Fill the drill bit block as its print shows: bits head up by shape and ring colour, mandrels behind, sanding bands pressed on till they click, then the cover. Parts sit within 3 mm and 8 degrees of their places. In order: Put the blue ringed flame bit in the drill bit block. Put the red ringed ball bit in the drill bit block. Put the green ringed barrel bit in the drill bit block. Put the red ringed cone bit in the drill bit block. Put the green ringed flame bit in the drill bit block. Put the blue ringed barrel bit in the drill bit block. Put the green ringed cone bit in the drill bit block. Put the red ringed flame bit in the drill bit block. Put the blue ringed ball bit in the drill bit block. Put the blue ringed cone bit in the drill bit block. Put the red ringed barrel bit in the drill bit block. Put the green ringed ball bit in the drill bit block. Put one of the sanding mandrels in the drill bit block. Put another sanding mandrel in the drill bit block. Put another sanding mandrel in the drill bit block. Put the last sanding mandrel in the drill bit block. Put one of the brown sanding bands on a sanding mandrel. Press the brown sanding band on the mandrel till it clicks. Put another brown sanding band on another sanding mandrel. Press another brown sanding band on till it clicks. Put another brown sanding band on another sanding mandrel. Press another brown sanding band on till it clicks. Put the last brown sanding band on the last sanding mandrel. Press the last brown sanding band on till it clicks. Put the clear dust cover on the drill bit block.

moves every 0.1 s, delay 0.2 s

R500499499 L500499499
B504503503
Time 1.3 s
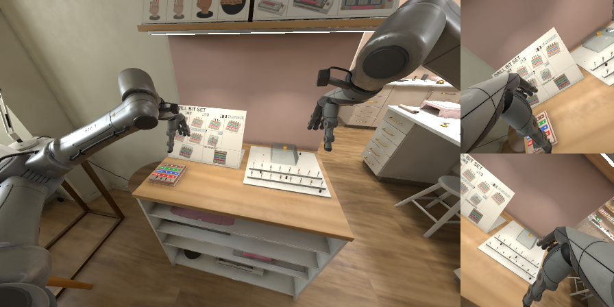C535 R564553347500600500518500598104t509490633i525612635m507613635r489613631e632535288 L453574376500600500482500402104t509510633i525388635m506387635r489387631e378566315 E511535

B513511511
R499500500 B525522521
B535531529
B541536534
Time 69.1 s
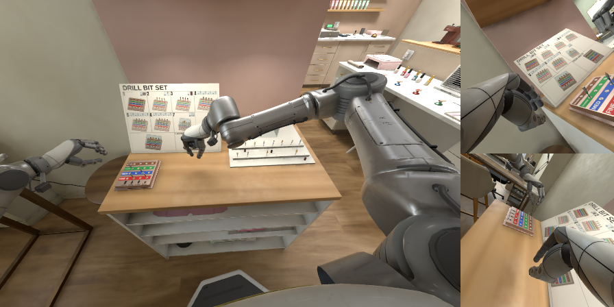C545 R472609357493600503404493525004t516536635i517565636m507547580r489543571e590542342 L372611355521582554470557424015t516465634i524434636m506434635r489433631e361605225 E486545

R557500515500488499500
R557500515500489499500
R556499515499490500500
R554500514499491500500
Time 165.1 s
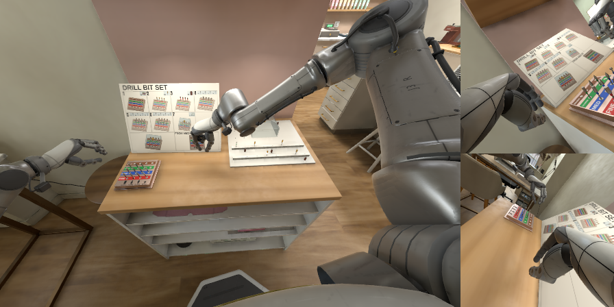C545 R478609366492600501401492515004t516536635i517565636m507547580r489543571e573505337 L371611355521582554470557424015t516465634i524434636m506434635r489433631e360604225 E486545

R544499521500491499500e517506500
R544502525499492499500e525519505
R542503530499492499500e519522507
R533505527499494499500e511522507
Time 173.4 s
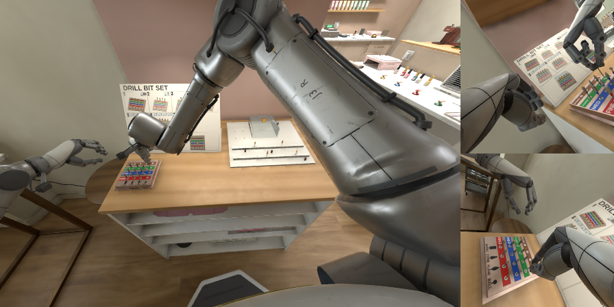C545 R419613352495600505425493566000t517542634i518557636m507547573r489545566e512509329 L372612355521582553470557424015t516465634i524434636m506434635r489433631e361605225 E486545

R502505499
R501506499
R501507499
R501507499
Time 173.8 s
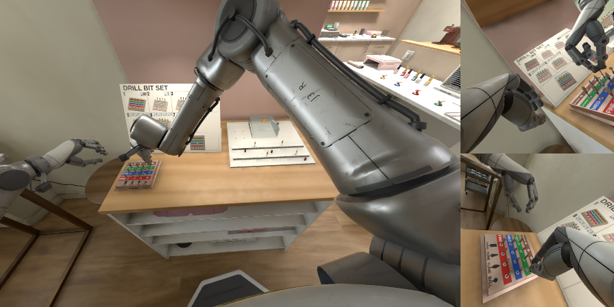C545 R419616352495600504425493566000t517542634i518557636m507547573r489545566e512512330 L372612355521582553470557424015t516465634i524434636m506434635r489433631e361605225 E486545

hold
hold
hold
hold
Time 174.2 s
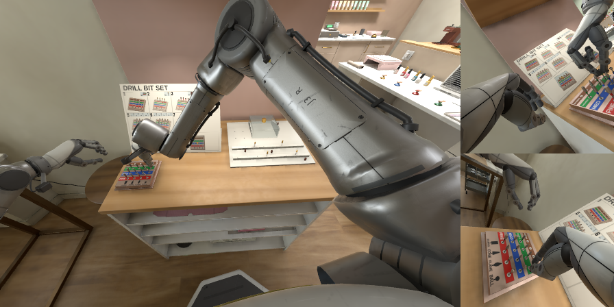C545 R419618352495600505425493566000t517542634i518557636m507547573r489545566e512514331 L372612355521582553470557424015t516465634i524434636m506434635r489433631e361605225 E486545

hold
hold
hold
Rt501503499i500498499
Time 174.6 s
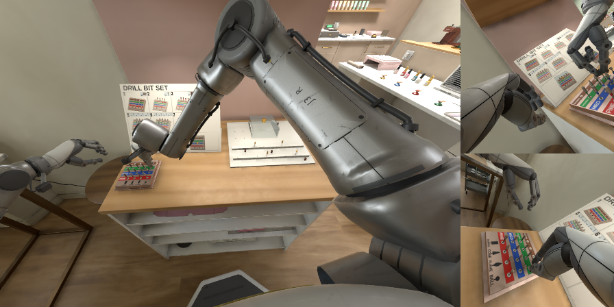C545 R419618352495600505425493566000t517542634i518557636m507547573r489545566e512514331 L372612355521582553470557424015t516465634i524434636m506434635r489433631e361605225 E486545

Rt500499500i500499500
Ri500501500
Rt500499500
Rt500499500i500501500
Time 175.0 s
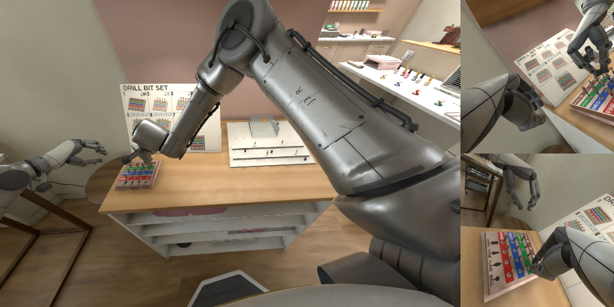C545 R419618352495600505425493566000t517540634i518558636m507547573r489545566e512514331 L372612355521582553470557424015t516465634i524434636m506434635r489433631e361605225 E486545

Rt500499500i500502500
Rt499496500i499505500
Ri499506500m500500503r500499503
Rm500500502r500499504
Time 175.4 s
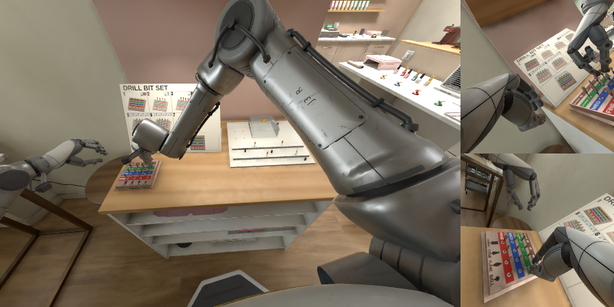C545 R419618352495600505425493566000t517539634i518560636m507547573r489545566e512514331 L372612355521582553470557424015t516465634i524434636m506434635r489433631e361605225 E486545

Rm500500502r500499504
Rm500500502
Rm500500502
Rm500500502r500500501
R501498499m500500502
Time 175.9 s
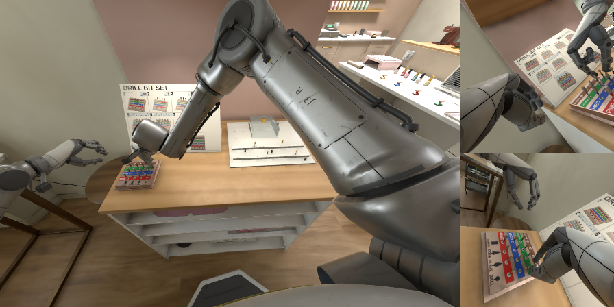C545 R419618352495600505425493566004t516536634i517565636m507547578r489543571e512514331 L372612355521582553470557424015t516465634i524434636m506434635r489433631e361605225 E486545

R501495499m500500502
R501490499e496492494
R502482499
R502475499
R501474499
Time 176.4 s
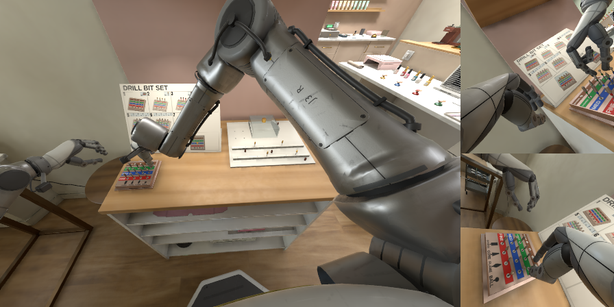C545 R419615352495600505425493566004t516536634i517565636m507547580r489543571e511510329 L372612355521582553470557424015t516465634i524434636m506434635r489433631e361605225 E486545

R501479499
R501486499
hold
hold
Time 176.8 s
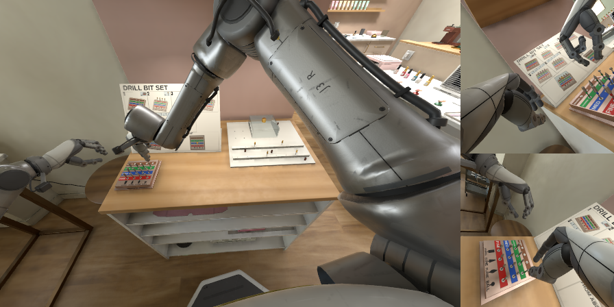C545 R419606352495600505425493566004t516536634i517565636m507547580r489543571e512503326 L372611355521582554470557424015t516465634i524434636m506434635r489433631e361605225 E486545

hold
hold
hold
Re506510509
Re516523521
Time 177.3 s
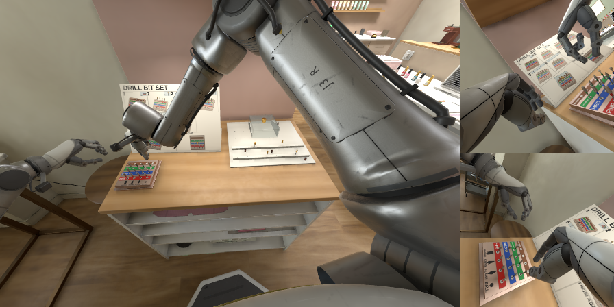C545 R419606352495600505425493566004t516536634i517565636m507547580r489543571e512503325 L372611355521582553470557424015t516465634i524434636m506434635r489433631e361605225 E486545

Re523535529
Re523542529
Re522548527
Re520554524
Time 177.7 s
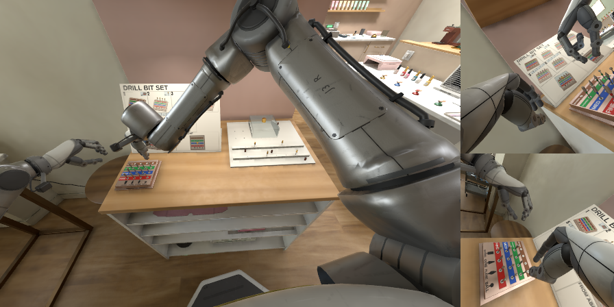C545 R419606352495600504425493566004t516536634i517565636m507547580r489543571e521514335 L372612355521582553470557424015t516465634i524434636m506434635r489433631e361605225 E486545

Re517558520
Re513561515
Re511565511
Re505566505
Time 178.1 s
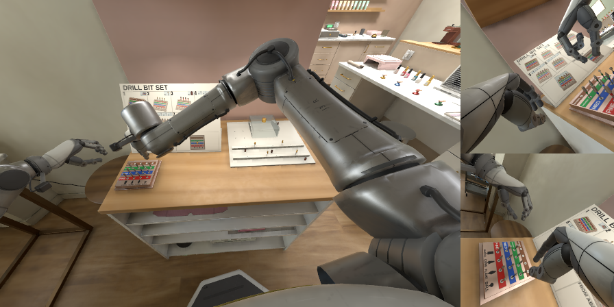C545 R419605352495600504425493566004t516536634i517565636m507547580r489543571e529536344 L372611355521582553470557424015t516465634i524434636m506434635r489433631e361604225 E486545

Re502566499
Re498557495
R500498499
hold
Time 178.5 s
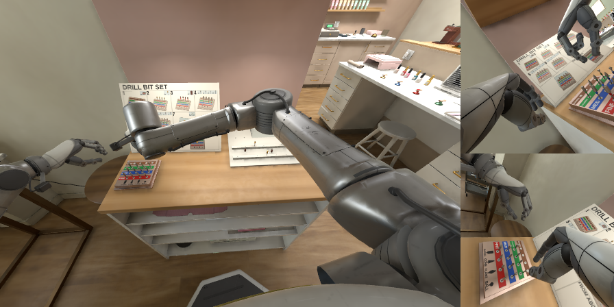C545 R419605352495600504425493566004t516536634i517565636m507547580r489543571e531561344 L372611355521582554470557424015t516465634i524434636m506434635r489433631e361604225 E486545

hold
hold
R511500500500499500500
R523500502500498500500t500498500i499502500
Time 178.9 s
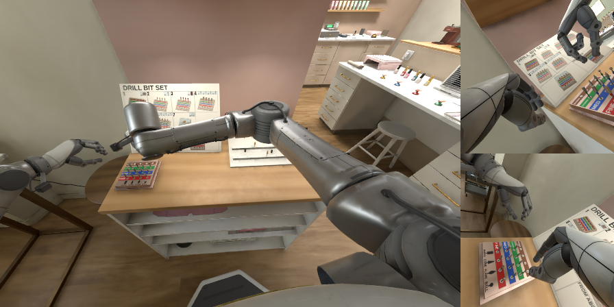C545 R419605352495600504425493566004t516536634i517565636m507547580r489543571e530563344 L372611355521582553470557424015t516465634i524434636m506434635r489433631e361605225 E486545

R537500505500496500500
R547499506500495500500
R554500506500494500500
R556500506500493500500
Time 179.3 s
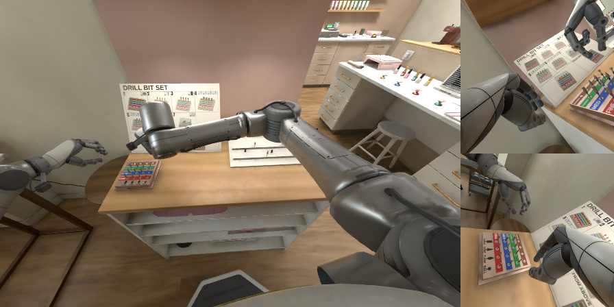C545 R432606354495600505422493562006t516534634i517566636m507547580r489543571e544565347 L372611355521582554470557424015t516465634i524434636m506434635r489433631e361605225 E486545

R557500507499492500500e560495500
R557500507499492500500
R557500507499492499500
R557501507499491499500
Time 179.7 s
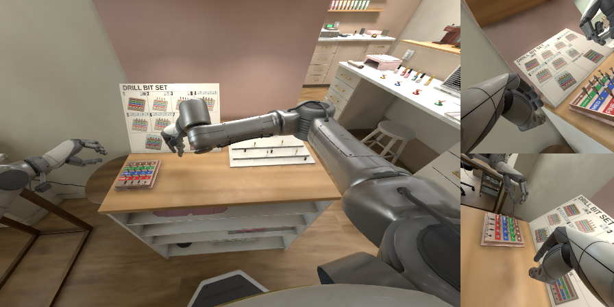C545 R455606357493600504416492553006t516534634i517567636m507547580r489543571e569564347 L372611355521582554470557424015t516465634i524434636m506434635r489433631e361604225 E486545

R557500507499491500500
R557500507500491500500
R557500507500491500500e553479479
R557501507499491499500e549477477
